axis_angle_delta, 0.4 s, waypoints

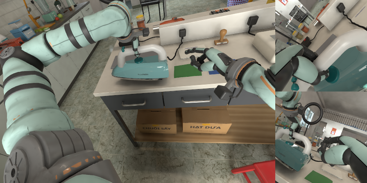R 483 258 156, -9 70 -71, 55 63 55, 0, tips 28 65 79, 24 93 102, 4 34 54. L 456 506 141, 0 0 -100, -69 -73 0, 1, tips 13 -31 102, 17 -47 104, 3 -42 103. Camera 199 74 428, 29 64 -71, 76 -61 -23

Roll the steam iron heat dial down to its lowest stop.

right position: -0.1 2.0 -2.5; rotation: 0.42 0.05 -0.90 0.1; thumb: 0.0 0.0 0.0; index: 0.0 0.0 0.0; middle: 0.0 0.0 0.0
left position: 4.3 -5.4 1.0; rotation: 0.15 -0.05 0.99 1.9; gripper: 0.0; thumb: 0.4 -3.2 -1.9; index: -0.1 2.4 -1.3; middle: 0.2 1.0 -0.6
